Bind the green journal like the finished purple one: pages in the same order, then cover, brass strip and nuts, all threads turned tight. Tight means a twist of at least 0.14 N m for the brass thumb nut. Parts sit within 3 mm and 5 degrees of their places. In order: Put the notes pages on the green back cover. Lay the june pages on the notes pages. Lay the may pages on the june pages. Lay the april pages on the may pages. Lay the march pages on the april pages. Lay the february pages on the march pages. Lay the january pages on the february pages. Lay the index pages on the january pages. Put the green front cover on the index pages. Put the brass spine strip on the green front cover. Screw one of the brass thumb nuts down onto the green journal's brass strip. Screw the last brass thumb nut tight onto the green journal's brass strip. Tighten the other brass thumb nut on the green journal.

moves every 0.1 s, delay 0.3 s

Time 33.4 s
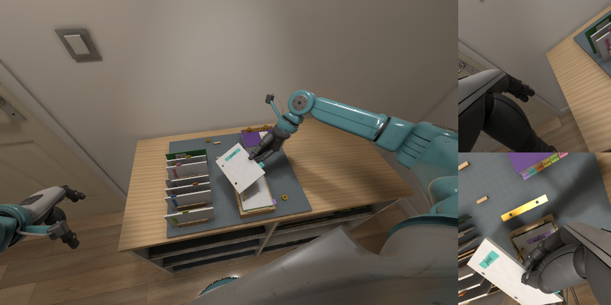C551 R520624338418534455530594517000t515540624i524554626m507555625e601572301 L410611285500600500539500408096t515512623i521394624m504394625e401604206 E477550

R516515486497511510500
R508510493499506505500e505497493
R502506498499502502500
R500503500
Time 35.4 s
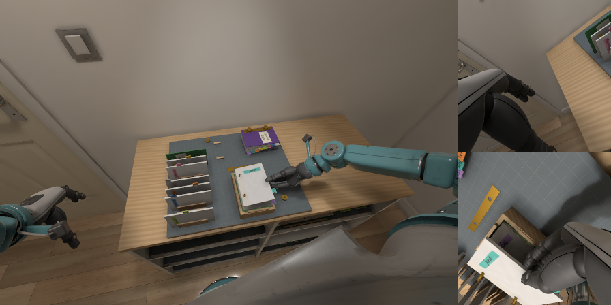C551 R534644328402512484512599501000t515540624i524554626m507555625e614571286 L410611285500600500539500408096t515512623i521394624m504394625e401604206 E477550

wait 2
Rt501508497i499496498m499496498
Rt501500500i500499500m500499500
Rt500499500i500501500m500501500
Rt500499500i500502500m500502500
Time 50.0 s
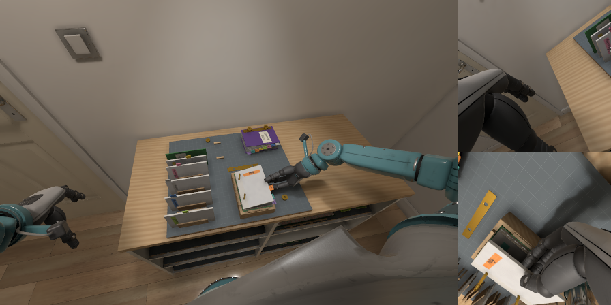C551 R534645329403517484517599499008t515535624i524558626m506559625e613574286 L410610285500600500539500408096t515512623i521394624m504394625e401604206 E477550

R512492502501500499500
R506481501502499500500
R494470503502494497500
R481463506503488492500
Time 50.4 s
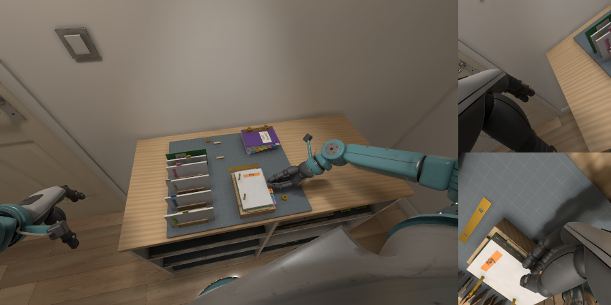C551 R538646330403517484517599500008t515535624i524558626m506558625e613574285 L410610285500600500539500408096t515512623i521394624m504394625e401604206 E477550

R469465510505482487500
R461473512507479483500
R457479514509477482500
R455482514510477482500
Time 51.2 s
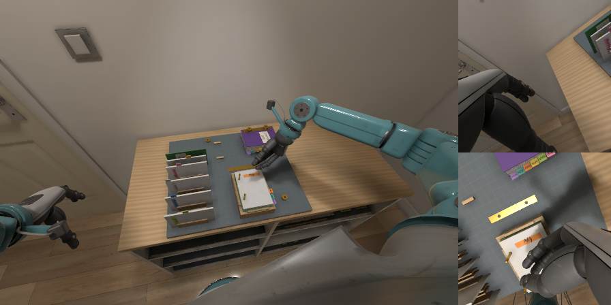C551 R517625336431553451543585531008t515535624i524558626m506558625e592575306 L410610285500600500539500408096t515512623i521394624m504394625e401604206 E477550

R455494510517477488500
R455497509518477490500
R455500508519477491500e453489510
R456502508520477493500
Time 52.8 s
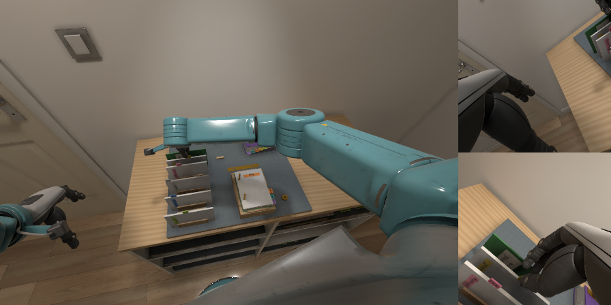C551 R459631351501600500481500598008t515535624i524558626m506558625e536573317 L410611285500600500539500408096t515512623i521394624m504394625e401604206 E477550

R500509500
R499517499500501501500e497504497
R499517499
R500512500
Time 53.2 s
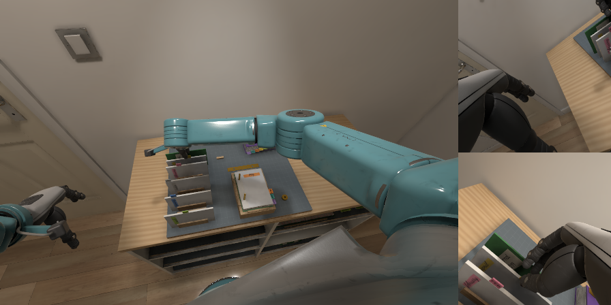C551 R459633351500600500482500598008t515535624i524558626m506558625e536574317 L410611285500600500539500408096t515512623i521394624m504394625e401604206 E477550

R501507500
Rm500501500
hold
hold
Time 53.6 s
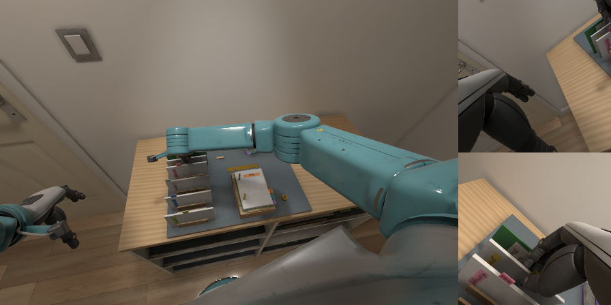C551 R459639351499600500483500598007t515535624i524558626m506557625e535576316 L410611285500600500539500408096t515512623i521394624m504394625e401604206 E477550

Rt500505500i500494500m500496501
hold
Rt500505500i499493499m500495500
Rt501503499i499497499m500498499
Rt501510497i498495498m500497498
Rt502516494i498493497m499494496
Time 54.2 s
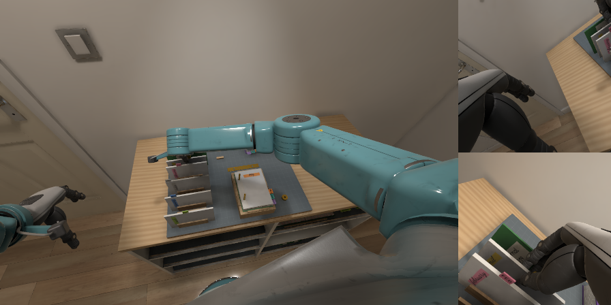C551 R459639351499600500483500598002t515537625i525555626m506555626e535576315 L410611285500600500539500408096t515512623i521394624m504394625e401604206 E477550

R500499500t502517493i498492496m499493496
R500495501t502517493i498491496m499492496
R500485501
R500472501t502516494i498491497
R499458501
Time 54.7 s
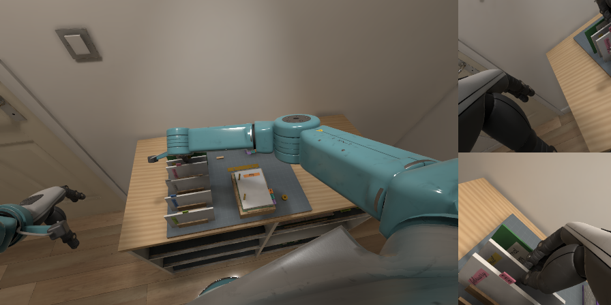C551 R459639351499600500483500598000t515539624i524554626m506554625e535576315 L410611285500600500539500408096t515512623i521394624m504394625e401604206 E477550

R499446500
R503444502497503499500e502472511
R510453505491509499500e499473509
R516469506485514499500
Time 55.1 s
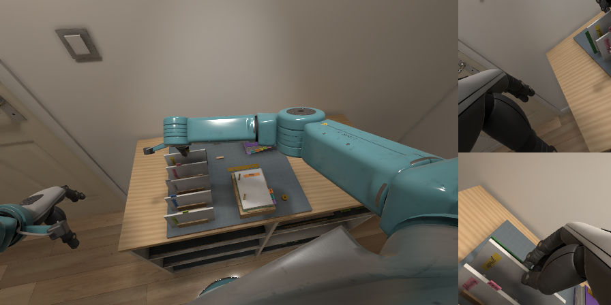C551 R459628351499600500482500598000t515539624i524554626m506554625e537572318 L410611285500600500539500408096t515512623i521394624m504394625e401604206 E477550

R522487507481518499500
R527499508480520500500
R530503508480521502500
R533505506480521503500
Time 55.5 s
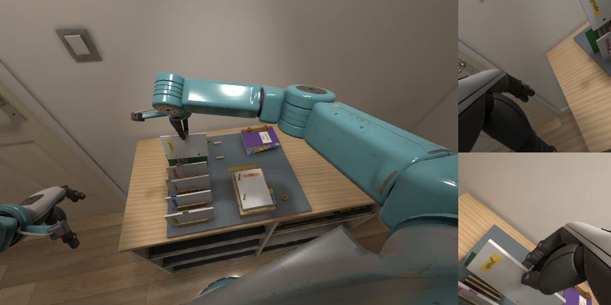C551 R463608353499599488494512599000t515539624i524554626m506554625e537562322 L410611285500600500539500408096t515512623i521394624m504394625e401604206 E477550

R536507504480520505500
R539509502481520507500
R541510500481521508500
R542512496482521509500
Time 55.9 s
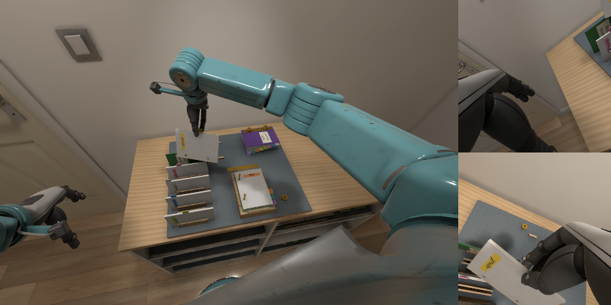C551 R477609354486590458525544586000t515539624i524554626m506554625e545564322 L410611285500600500539500408096t515512623i521394624m504394625e401604206 E477550

R542514493483520510500e547515491
R543516490484520512500
R544518487484520513500
R544520484485520515500
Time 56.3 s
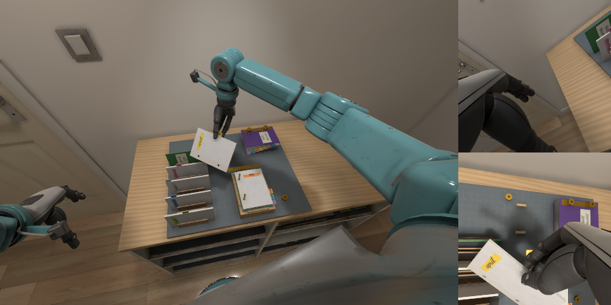C551 R491612353464575444540567563000t515539624i524554626m506554625e558569321 L410611285500600500539500408096t515512623i521394624m504394625e401604206 E477550

R542521481487521516500
R541522477488521517500
R540523474489520517500
R537524472491520518500
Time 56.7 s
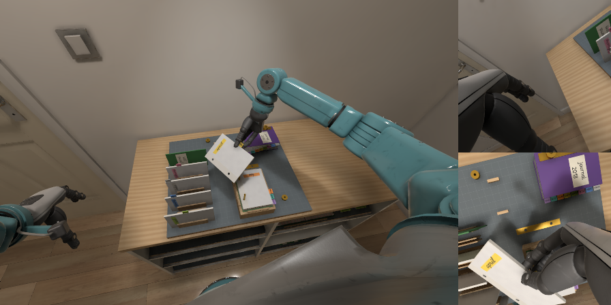C551 R509619348434551445539586533000t515539624i524554626m506554625e581576312 L410611285500600500539500408096t515512623i521394624m504394625e401604206 E477550

R533524471493519518500
R527522474494517515500e532491464
R520517479496513512500
R512512486498508508500
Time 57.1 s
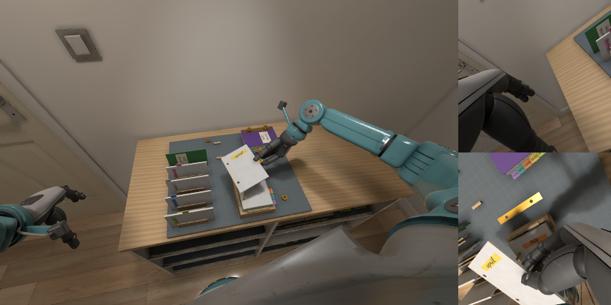C551 R526629336408519467518598507000t515539624i524554626m506554625e608578289 L410611285500600500539500408096t515512623i521394624m504394625e401604206 E477550

R505508494
R501505499499501501500
R500503500
hold
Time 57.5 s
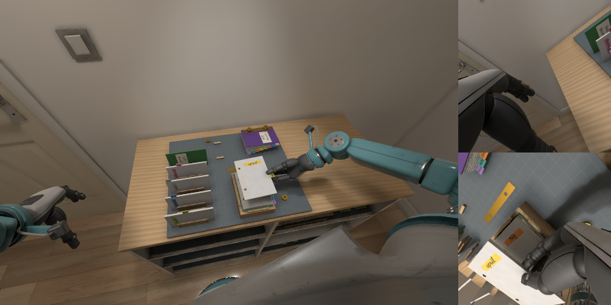C551 R533634330402504482504600501000t515539624i524554626m506554625e614576281 L410611285500600500539500408096t515512623i521394624m504394625e401604206 E477550

hold
hold
R499502499500500496500
R499505498499501493500
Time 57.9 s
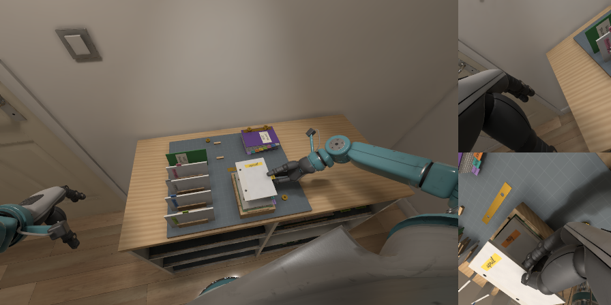C551 R534635330402503483503600500000t515539624i524554626m506554625e614577281 L410611285500600500539500408096t515512623i521394624m504394625e401604206 E477550

R499506499499501495500
R500508500
R500509500500500499500
R500509500500500498500
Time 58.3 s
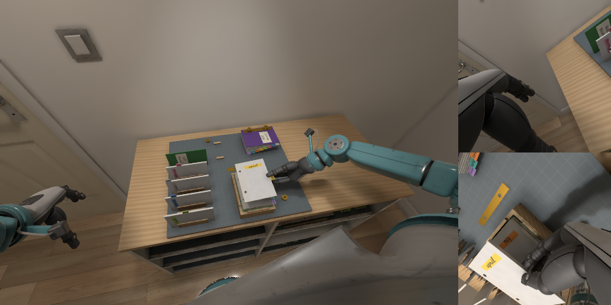C551 R533637329402509483509600499000t515539624i524554626m506554625e614576282 L410611285500600500539500408096t515512623i521394624m504394625e401604206 E477550

R499511500501500495500
R499512500502500492500
R499508500
R500503500501500498500
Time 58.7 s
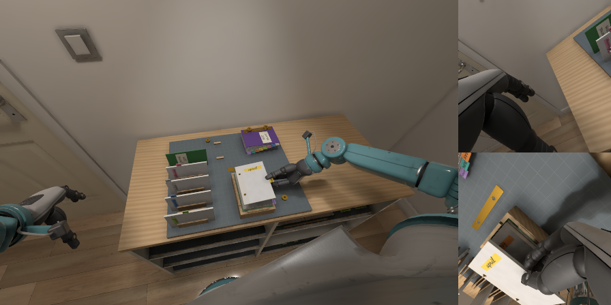C551 R533641329402512483512599499000t515539624i524554626m506554625e613578282 L410611285500600500539500408096t515512623i521394624m504394625e401604206 E477550

hold
hold
Rt501512496i498493498m500494498
Rt500504499i499498499m500498499
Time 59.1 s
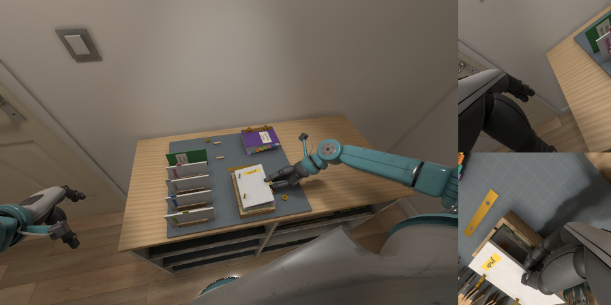C551 R533644329403518483518598501000t515539624i524554626m506554625e612578282 L410611285500600500539500408096t515512623i521394624m504394625e401604206 E477550

R500499500499500500500t500499500i500501500m500501500
Rt500499500i500502500
Rt500499500i500502500m500502500
Rt500498500i500502500m500502500
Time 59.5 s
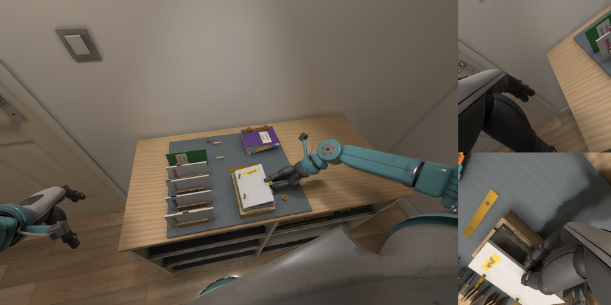C551 R533644329403518483518598501002t514538625i524554626m506555626e612578283 L410611285500600500539500408096t515512623i521394624m504394625e401604206 E477550

Ri500502500m500503500
hold
Rm500501500
hold
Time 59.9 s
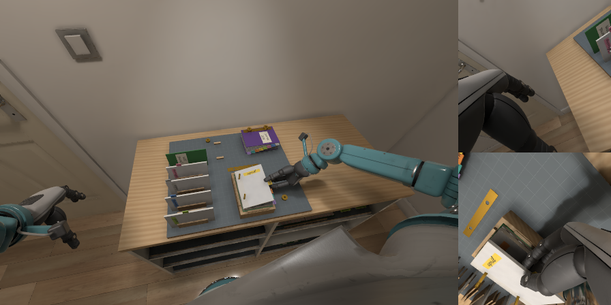C551 R533644329403518483518598500006t514536625i524557626m506557626e612578283 L410611285500600500539500408096t515512623i521394624m504394625e401604206 E477550

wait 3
R501500500
hold
R503501501
R505503501
R507504501
